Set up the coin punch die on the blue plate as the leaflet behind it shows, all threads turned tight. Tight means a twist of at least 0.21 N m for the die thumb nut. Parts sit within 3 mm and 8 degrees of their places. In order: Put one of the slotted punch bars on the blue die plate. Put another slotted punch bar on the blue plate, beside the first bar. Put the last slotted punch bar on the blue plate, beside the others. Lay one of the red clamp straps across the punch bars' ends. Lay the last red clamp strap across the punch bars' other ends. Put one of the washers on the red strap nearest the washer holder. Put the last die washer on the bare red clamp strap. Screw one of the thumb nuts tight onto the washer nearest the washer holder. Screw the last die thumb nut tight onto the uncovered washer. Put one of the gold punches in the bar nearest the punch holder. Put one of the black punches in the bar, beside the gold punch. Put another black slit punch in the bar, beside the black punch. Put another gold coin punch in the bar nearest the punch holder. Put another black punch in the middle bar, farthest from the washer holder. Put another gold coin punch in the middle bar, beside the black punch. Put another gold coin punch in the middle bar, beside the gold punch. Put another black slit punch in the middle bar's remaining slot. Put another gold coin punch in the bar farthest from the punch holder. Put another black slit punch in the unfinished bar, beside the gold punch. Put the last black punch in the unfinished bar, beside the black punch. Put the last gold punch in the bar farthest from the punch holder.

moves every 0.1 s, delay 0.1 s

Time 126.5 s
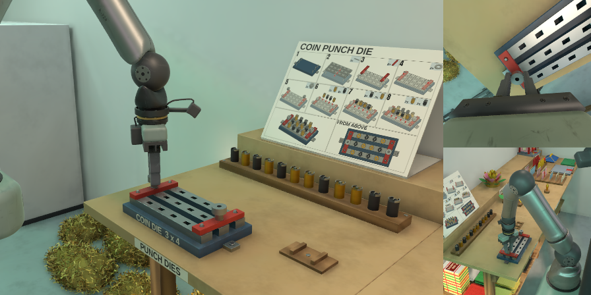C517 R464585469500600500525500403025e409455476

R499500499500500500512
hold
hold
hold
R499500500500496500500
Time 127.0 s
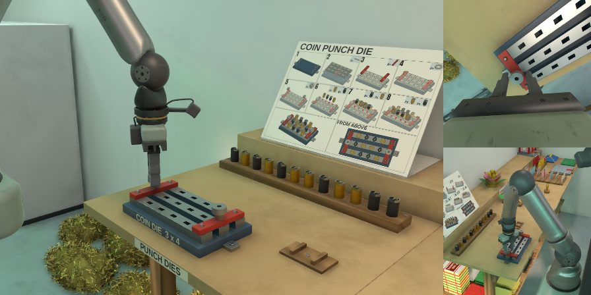C517 R464585469500600500525500403037e409455476

R499500500500477500500
R500500500500457500500e507494482
R501500500500448500500
R500500500500446500500
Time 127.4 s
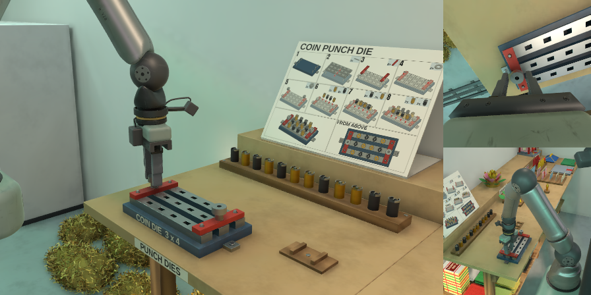C517 R464585469500600500547500412037e411453473

R500500500500446500500
R500500500500446500500
R500500500500446500500
R500499500500447500500
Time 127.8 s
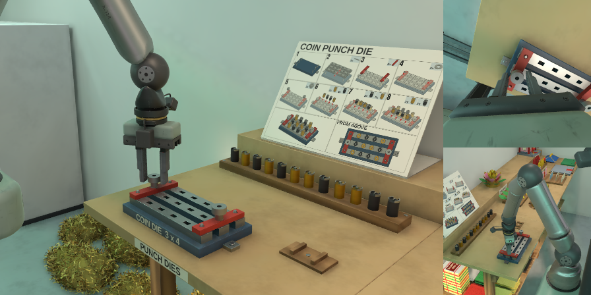C517 R464585469500600500597500474037e414451465

R500500500500447500500
R500500500500446500500
R500500500500446500500
R500500500500447500500
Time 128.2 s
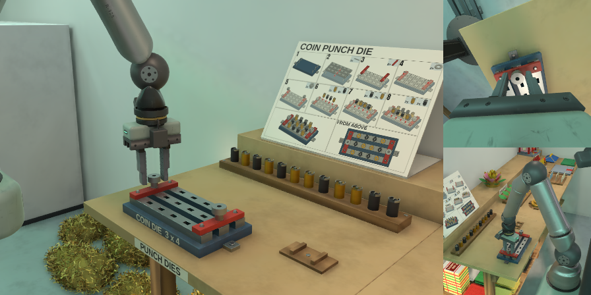C517 R464585469500600500579500561037e416450459

R500500500500447500500
R500500500500446500500
R500500500500446500500
R500500500500447500500
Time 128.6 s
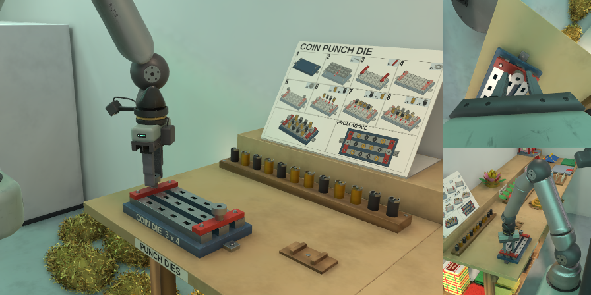C517 R464585469500600500520500598037e419450453

R500500500500447500500
R500500500500446500500
R500500500499446500500
R500500500500447500500
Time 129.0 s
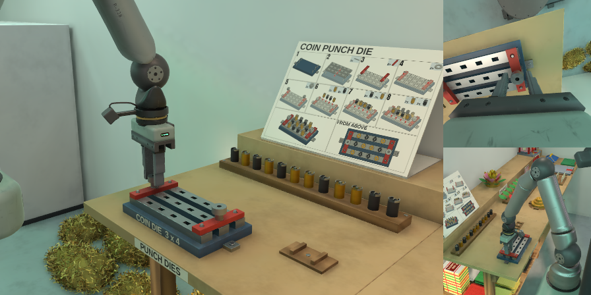C517 R464585469500600500442500581037e421450447

R500500500500446500500
R500500500500446500500e507502483
R499500500500447500500
R500500499500447500500
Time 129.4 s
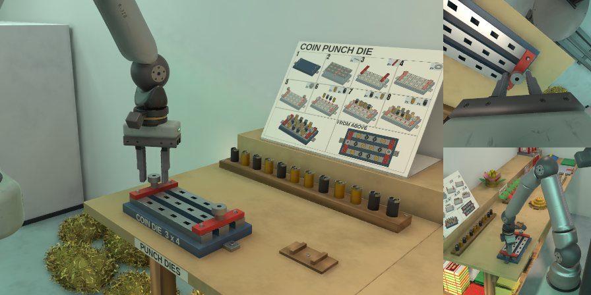C517 R464585469500600500400500502037e424450441

R500500500500446500500
R500500501500446500500
R500500500500447500500
R500500500500447500500
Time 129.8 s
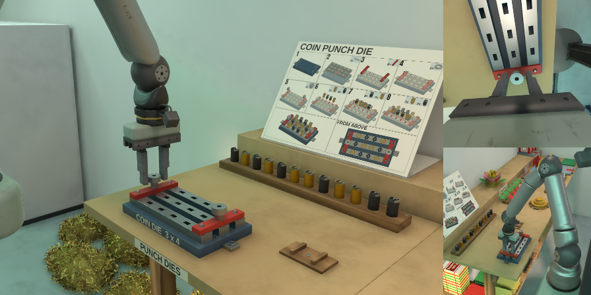C517 R464585469500600500430500428037e427452434

R500500500500447500500
R500500500500450500500
R500501500500469500500
R500500500500490500500
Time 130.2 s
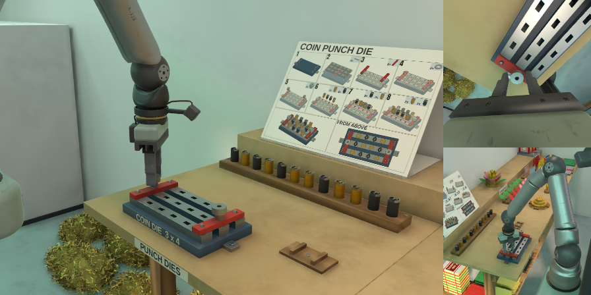C517 R464585469500600500502500400037e430454427

hold
hold
R500500500501500500463
hold
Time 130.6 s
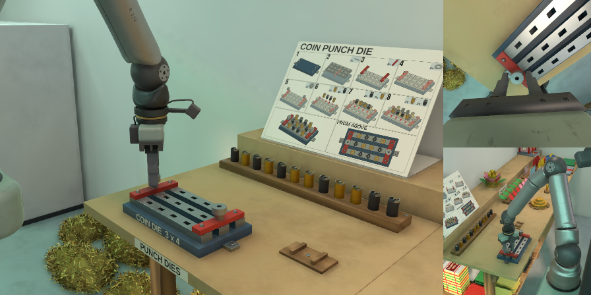C517 R464585469500600500511500401037e430454426

hold
hold
R500500500500504500500
R500501500500522500500
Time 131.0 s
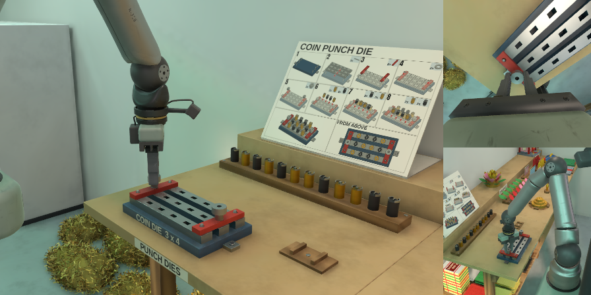C517 R464585469500600500512500401025e430454425

R500501500500542500500
R500501499500551500500
R500501499500553500500
R500501499500553500500
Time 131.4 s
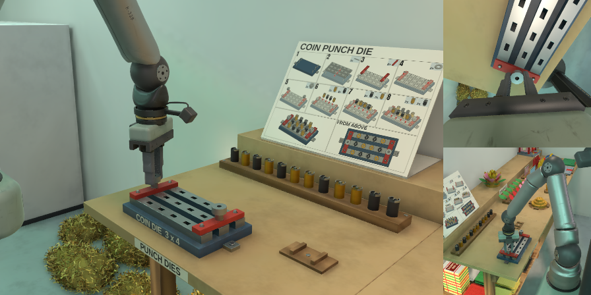C517 R464585469500600500460500408025e428452431

R500501499500550500500
R500500499500538500500
R500500499500525500500
R500500499500518500500
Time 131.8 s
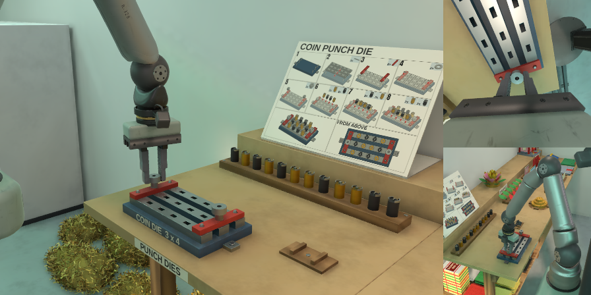C517 R464585469500600500410500457025e425451437

R500500499500517500500
R500500499500517500500
R500500499500520500500
R499501499500532500500
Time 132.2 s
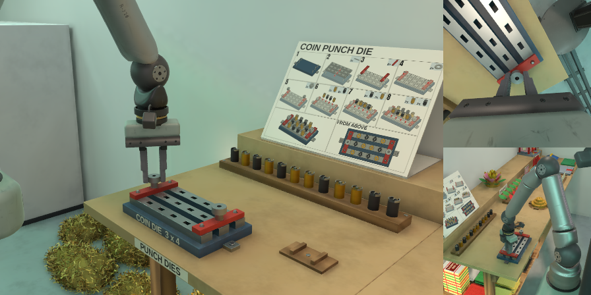C517 R464585469500600500402500483025e424450440

R499501499500545500500
R499501499500551500500
R499501499500550500500
R499501499500538500500
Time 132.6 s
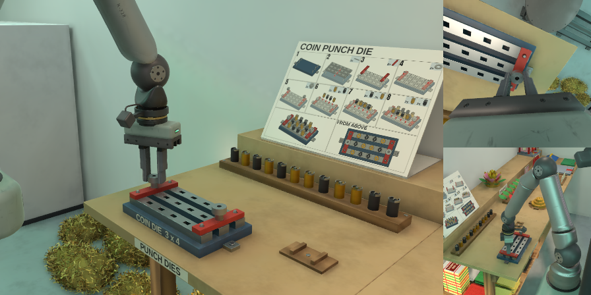C517 R464585469500600500410500543025e422450444

R499501499500525500500
R499501499500519500500
R499501499500517500500
R499501499500517500500
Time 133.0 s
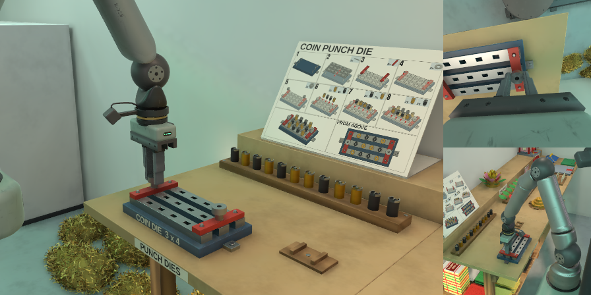C517 R464585469500600500435500576025e421450448

R499501499500519500500
R499501499500532500500
R499501499500543500500e497500506
R499501499500536500500
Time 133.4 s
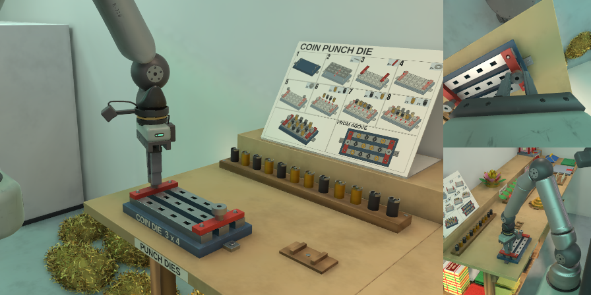C517 R464585469500600500461500592025e420450451

R499501499500524500500
R499500499500519500500
R499500499500518500500
R499501499500517500500
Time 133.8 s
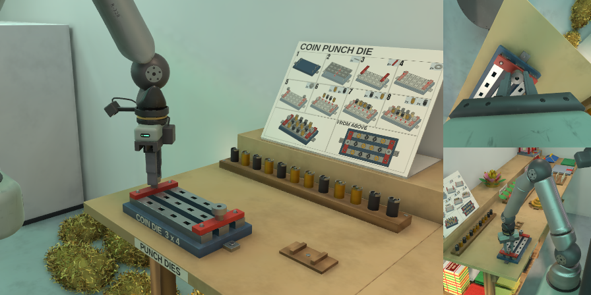C517 R464585469500600500509500600025e419450452

R499501500500519500500
R499501500500532500500
R499501500501543500500
R499501500501536500500
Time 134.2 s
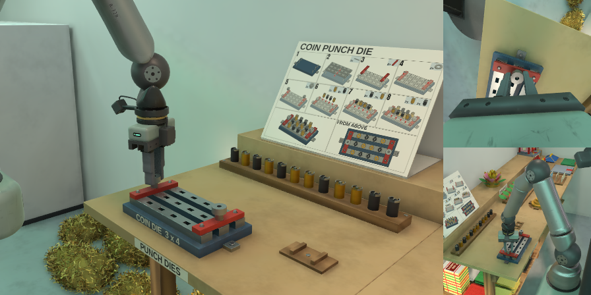C517 R464585469500600500547500588025e418450455

R499501500500524500500
R499501500500518500500
R499501500500517500500
R499501500500517500500
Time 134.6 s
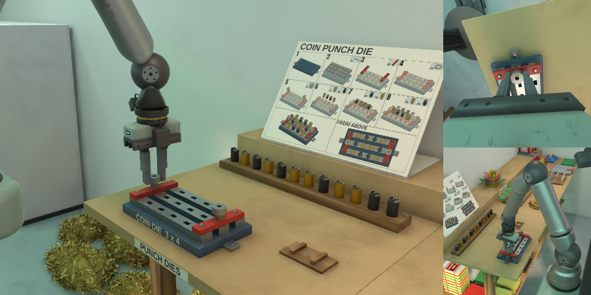C517 R464585469500600500580500560025e416450459

R499501500500520500500
R499501500500532500500
R499501500500543500500
R499500500500536500500
